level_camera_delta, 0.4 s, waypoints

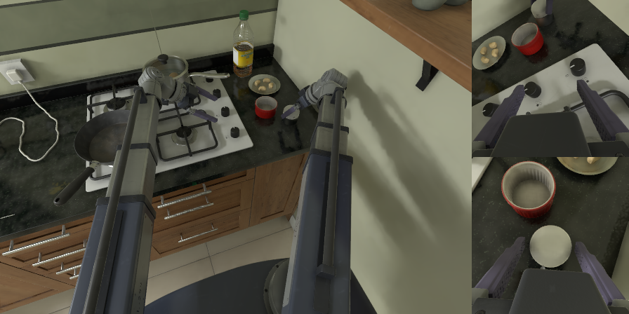R 219 659 710, -30 86 40, 80 0 60, 76. L -81 610 670, 72 66 20, 4 25 -97, 80. Camera 706, 0 80 59, 100 0 0

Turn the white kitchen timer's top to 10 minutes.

R501500500500500500460 L500500500500500500500
